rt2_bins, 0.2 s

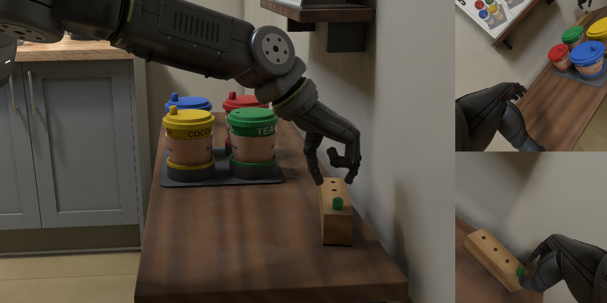R 678 -349 96, 4 0 -100, 99 -11 4, 17, tips 12 19 104, 12 60 105, 6 37 62, -8 33 55, -18 33 50. L 430 299 201, 0 0 -100, -97 26 0, 81, tips 13 23 96, 18 -102 96, 3 -102 97, -11 -102 95, -23 -97 78. Base. Camera 472 -1075 370, 7 95 -30, 100 -8 -1

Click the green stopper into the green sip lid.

0 129 127 127 128 128 127 201 128 128 128 128 128 128 128 128 128 128 128 128 128 128 128 128 128 128 128 128 128 0 128 128 128 128 128 128 128 128 128 128 128 128 128 128 128 128 128 128
